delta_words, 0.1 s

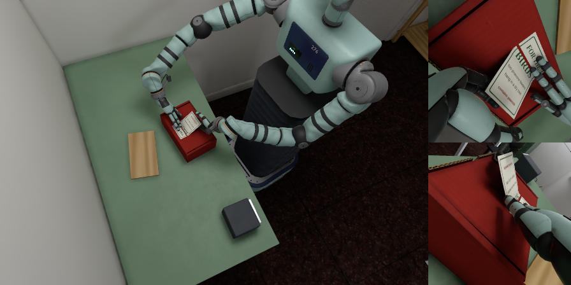R -126 1160 665, 3 100 -4, 54 -5 -84, 28, tips 47 87 62, 24 123 79, 6 133 79. L -1 1084 622, -72 8 69, -2 -100 9, 40, tips 12 -14 104, 18 -68 105, 3 -64 106. Base. Camera 1225, 6 91 42, 100 -7 0

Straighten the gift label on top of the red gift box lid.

R left 1 down 3 away 1 tipaway 1 tipleft 1 close 15t500500500i498496505m497493509 L right 14 up 1 away 5 tipaway 0 close 3t500500500i499506500m500500500
